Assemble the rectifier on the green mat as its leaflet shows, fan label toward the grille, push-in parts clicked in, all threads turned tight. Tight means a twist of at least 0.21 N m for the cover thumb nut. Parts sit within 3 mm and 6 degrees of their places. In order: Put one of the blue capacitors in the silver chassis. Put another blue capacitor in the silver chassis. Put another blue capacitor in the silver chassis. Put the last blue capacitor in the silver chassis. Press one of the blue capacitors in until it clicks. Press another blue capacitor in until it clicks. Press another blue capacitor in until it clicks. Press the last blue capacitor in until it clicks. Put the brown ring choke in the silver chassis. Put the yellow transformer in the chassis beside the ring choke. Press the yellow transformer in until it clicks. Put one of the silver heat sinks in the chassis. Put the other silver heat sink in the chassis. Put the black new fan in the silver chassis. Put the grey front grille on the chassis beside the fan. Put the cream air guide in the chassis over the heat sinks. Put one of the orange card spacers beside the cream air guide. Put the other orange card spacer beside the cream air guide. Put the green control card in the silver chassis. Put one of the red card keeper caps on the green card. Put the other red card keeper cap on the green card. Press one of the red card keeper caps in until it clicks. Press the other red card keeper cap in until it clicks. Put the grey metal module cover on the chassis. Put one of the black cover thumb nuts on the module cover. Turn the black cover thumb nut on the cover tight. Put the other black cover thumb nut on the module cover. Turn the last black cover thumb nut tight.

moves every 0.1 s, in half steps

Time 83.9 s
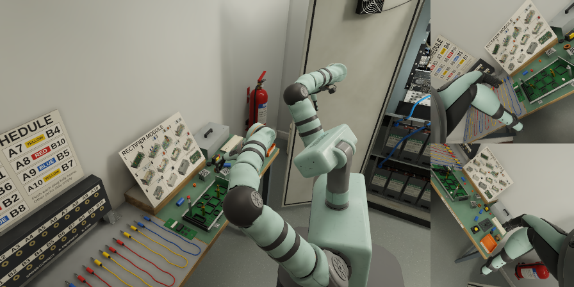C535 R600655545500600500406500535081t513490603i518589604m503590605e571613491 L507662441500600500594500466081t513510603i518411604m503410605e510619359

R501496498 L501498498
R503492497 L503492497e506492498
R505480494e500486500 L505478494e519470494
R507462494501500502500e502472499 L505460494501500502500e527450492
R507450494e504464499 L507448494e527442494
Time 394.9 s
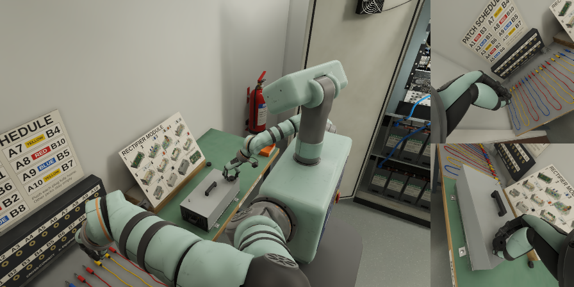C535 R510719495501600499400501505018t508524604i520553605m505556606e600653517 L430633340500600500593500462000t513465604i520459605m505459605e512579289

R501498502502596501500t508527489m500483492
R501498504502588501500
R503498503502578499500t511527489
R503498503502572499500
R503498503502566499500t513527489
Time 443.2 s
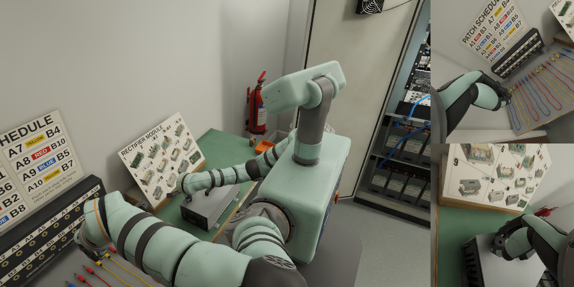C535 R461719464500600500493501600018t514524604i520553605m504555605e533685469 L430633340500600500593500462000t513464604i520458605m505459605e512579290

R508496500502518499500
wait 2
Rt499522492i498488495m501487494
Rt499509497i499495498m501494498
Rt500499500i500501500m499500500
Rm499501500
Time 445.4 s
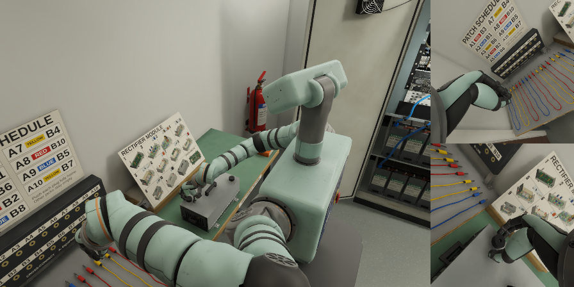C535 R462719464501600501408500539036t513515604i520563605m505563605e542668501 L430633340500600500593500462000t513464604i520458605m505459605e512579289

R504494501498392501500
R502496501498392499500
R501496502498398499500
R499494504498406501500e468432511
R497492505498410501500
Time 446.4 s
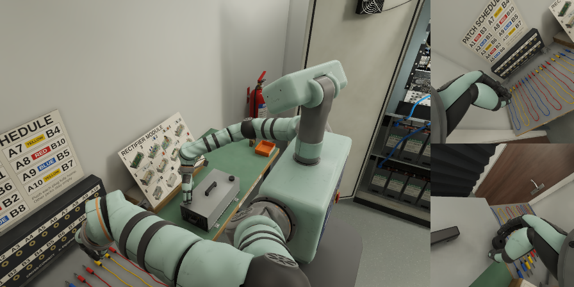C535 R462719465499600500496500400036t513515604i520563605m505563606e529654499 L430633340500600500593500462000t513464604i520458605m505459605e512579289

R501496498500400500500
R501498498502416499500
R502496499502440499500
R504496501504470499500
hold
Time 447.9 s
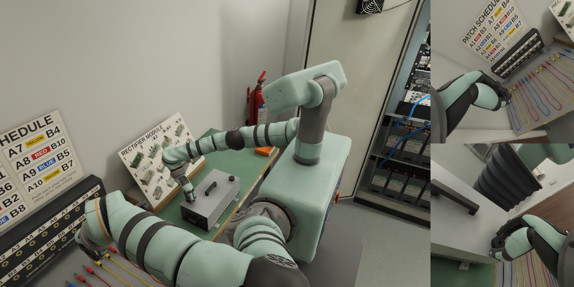C535 R462719464499600500558501419028t513519605i520559606m505558606e514653481 L430633340500600500593500462000t513464604i520458605m505459605e512579289

Rt500506500i500494500m500494500
Rt500503500i500494500m500499500
Ri500498499m500498499
Rt501511497i499495498m500494497 Lt501496499
Rt502522493i498491497m499488496
Rt503530487i498486495m499485493
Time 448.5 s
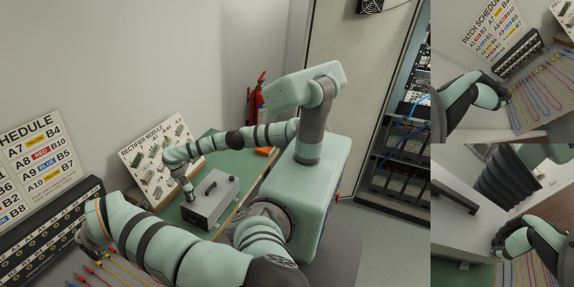C535 R462719464499600500558501419020t513522605i520554605m506556606e514653481 L430633340500600500593500462000t513464604i520458605m505459605e512579289

R504498499500516500500t503528488
R504498499500554500500m499484493e541520555
R504496501500584500500t502528489m499485494
R504496501501596502500
R504496501499598502500
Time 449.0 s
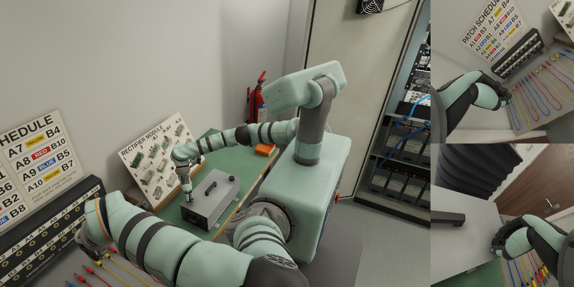C535 R462719464500600502507502400018t513523604i520553605m505555605e527657496 L430633340500600500593500462000t513464604i520458605m505459605e512579289

R502498501499598502500
R502498501498598501500
R503498503500598500500
R505498503501598502500
R505498503501598502500
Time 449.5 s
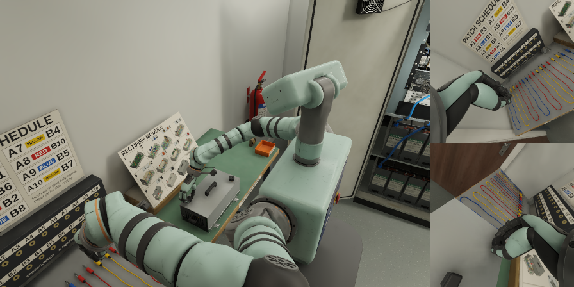C535 R462719464500600502424501435018t512524604i520553605m505556606e542656509 L430633340500600500593500462000t513464604i520458605m505459605e512579289

R504498501498596501500m500483493
R505498503499598502500
R503498503501596502500
R504498505502590501500t508526490m499480491
R504498505502582501500
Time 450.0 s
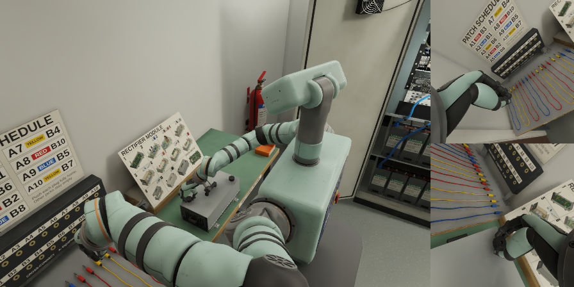C535 R462719463500600500401500517017t506526603i521552605m507559606e545667504 L430633340500600500593500462000t513464604i520458605m505459605e512579289

R504498505502574499500t512525490
R506498507502568499500
R506498507504564499500t515525490m496478490
R506498507503560497500
R508496506501554498500t517526489i496489496
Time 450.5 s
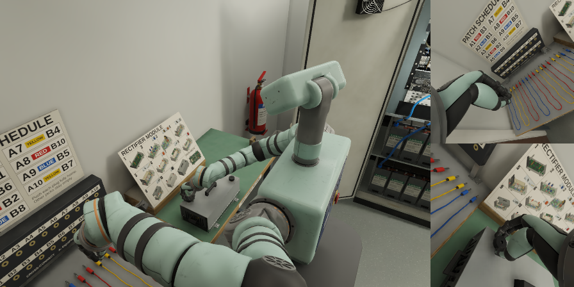C535 R461719463500600500429500571016t504526603i522551604m506558606e540678490 L430633340500600500593500462000t513464604i520458605m505459605e512579289

R509496508502544499500e483520457
Rt519526489i495488495
R510496507503510497500
hold
Rt520527488
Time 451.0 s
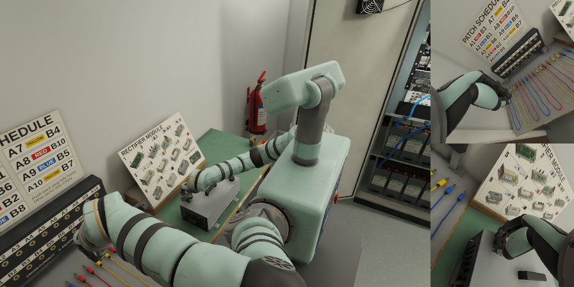C535 R461719463500600500444500583015t515528604i521551604m505559606e538680485 L429633340500600500593500462000t513464604i520458605m505459605e512579290

R513498509t497514495i498494498m500488496
Rt488493503i501501501m500499500
Rt487482507i502503501m500503501
Rt487482506i501503500m500504500
Rt487481505i501503500m500504500
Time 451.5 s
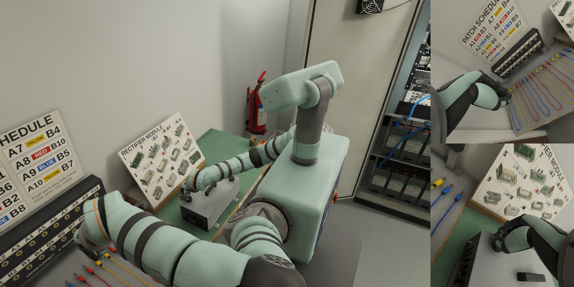C535 R460719464500600500445500584001t526542599i522552605m505559606e538680485 L430633340500600500593500462000t513464604i520458605m505459605e513579290

Rt486480505i500504500m500504500
Rt484470506i500508501m500507500
Rt482465505i499508500m500504499
Rt479460505i499506500m500501499
Rt477457503
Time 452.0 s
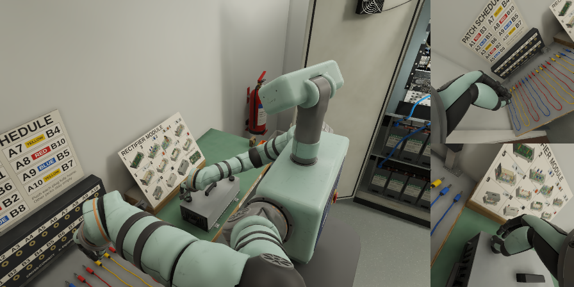C535 R460718464499600500446499584016t525534599i521561605m505565606e538680484 L429633340500600500593500462000t513464604i520458605m505459605e513579289

Rt475457502m500499500
Rt492489499i499501500
R499498502500498500500t505512502m500499500
Rt509518502
hold
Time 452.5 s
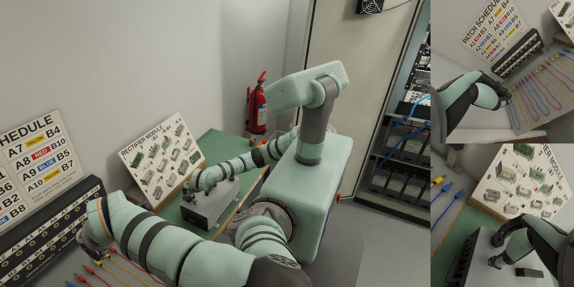C535 R462719464500600500445500583042t509509605i520563605m505563605e538681485 L431633340500600500593500462000t513464604i520458605m505459605e512579289

Rt504507500
hold
hold
R504496501500488500500
R502498501500456500500
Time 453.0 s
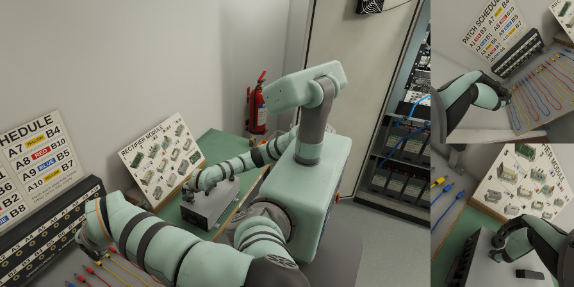C535 R462719464500600501441500581036t513515605i520563605m505563605e538680486 L430633340500600500593500462000t513464604i520458605m505459605e512579289

R502498501500428500500
R503496503500418500500
R503496503498430501500e521454558
R502496501498464501500
hold
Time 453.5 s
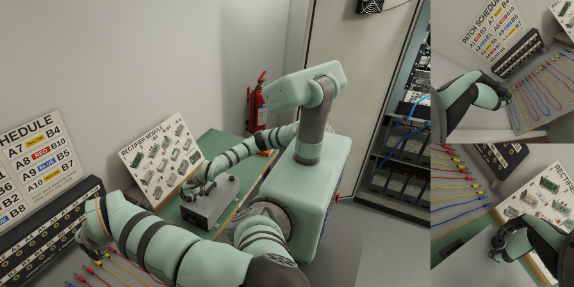C535 R462719464500600501407500537035t513515605i520563605m505563605e544670501 L430633340500600500593500462000t513464604i520458605m505459605e512579289

R502496499500498500500
hold
hold
Rt500504500i500496500m500495500
Lt501497499
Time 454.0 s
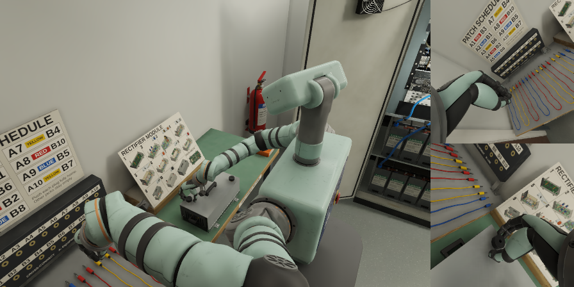C535 R462719464500600501406500535034t513516605i520562605m505562605e544670501 L430633340500600500593500462000t513464604i520458605m505459605e512579289

Rt500505500i500496500m500494500
Rt500505500i500496500m500494500
Rt500504500i500501500m500500499
Rt500505500
Rt500505500
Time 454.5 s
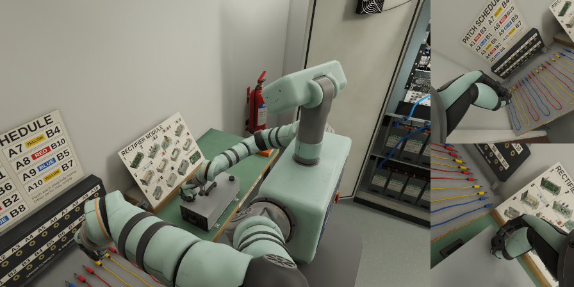C535 R462719464500600501406500535025t513522605i520560605m505559605e544670501 L430633340500600500593500462000t513464604i520458605m505459605e512579289

Rt500502499i500499500m500498499
Rt501510497i499494499m500492498
Rt502517494i499490498m500488497
R502496499500510500500t502519493i499490497m500488496
R504496499500536500500t502519493i499490498
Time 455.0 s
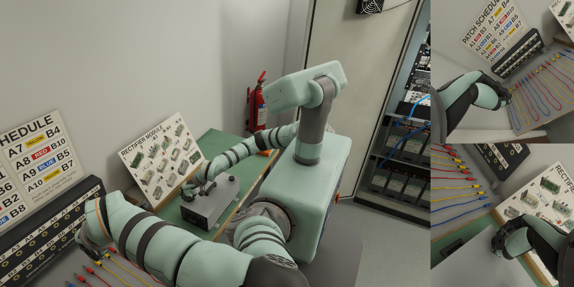C535 R462719464500600501408500538020t513525604i520558605m505557605e543670500 L430633340500600500593500462000t513464604i520458605m505459605e512579289

R504496499500554500500t502521492i499490497m500488495
R502496499500558500500t503523491i498488497m499487495
R502496499500554500500t506525490i498487497m499486495
R502496499501546502500i498488497e483522457
R504496501501534502500t510525490
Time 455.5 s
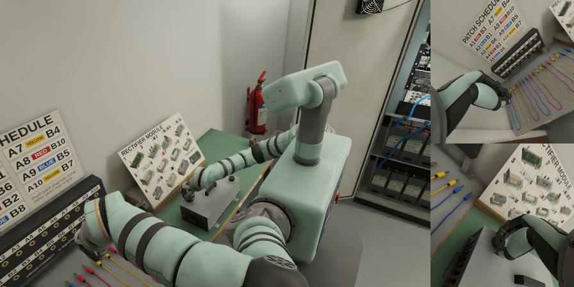C535 R462719464500600500433500574018t507526603i521556605m505557605e539679488 L430633340500600500593500462000t513464604i520458605m505459605e512579289

R505496503500518500500
Rt513524490m499486494
Rt514525490
Rt515525489
R504496501500510500500t515527487i497488496m499484493
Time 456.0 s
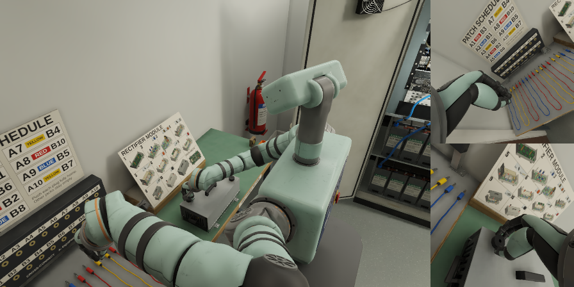C535 R462719464500600500442500582017t506527603i521555605m506557605e538680486 L430633340500600500593500462000t513464604i520458605m505459605e512579289

R502496499500532500500t516528486
R500496500500548500500i496487495
R500496500500550500500t517528486
R502496499502542499500t520529486e482514447
R501496498502524499500
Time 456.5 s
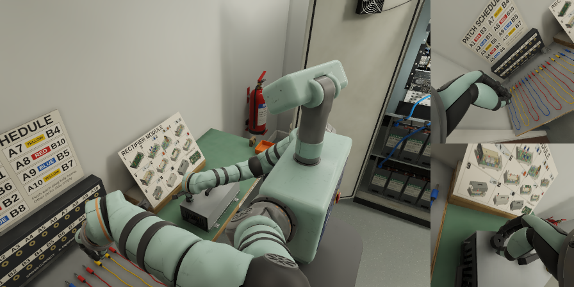C535 R462719464500600501475500597013t505529602i520556605m505553604e535685474 L430633340500600500593500462000t513464604i520458605m505459605e512579289

hold
Rt520527486i498485495m499490495
hold
Rt513517494i498490497m499494497
Rt502503500i499498500m500499500
Rt500499500i500501500m501501500
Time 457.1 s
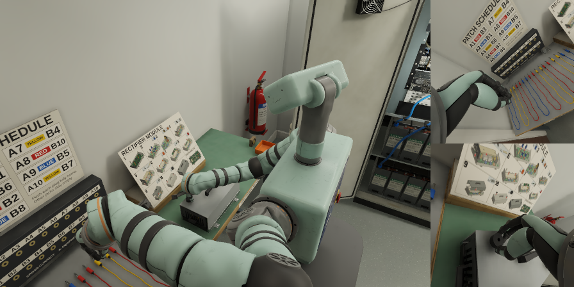C535 R462719464500600501477499597014t505528603i520557605m504553604e535685472 L431633340500600500593500462000t513464604i520458605m505459605e512579289

R495496497t501499500i500501500m501501500
Rt502498500i500502500m501502500
Rt503498500i500502500m500502500
Rt505490501i500507500m500508500
Rt509488501m500509500
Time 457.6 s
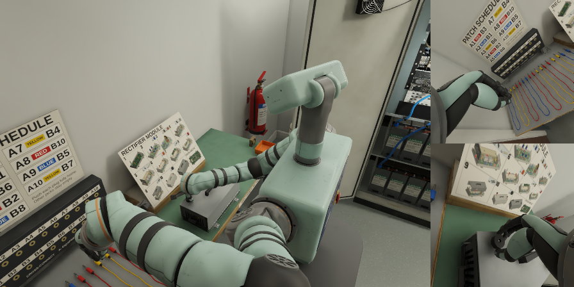C535 R462719464500600501477500597024t505523603i520561605m505558604e534685472 L430633340500600500593500462000t513464604i520458605m505459605e512579289

Rt508490501i500504500m501509500
Rt504496501i500499500m500502501
R502496501498490501500t501500501m500499501
R504496501500466500500
R504496501500440500500
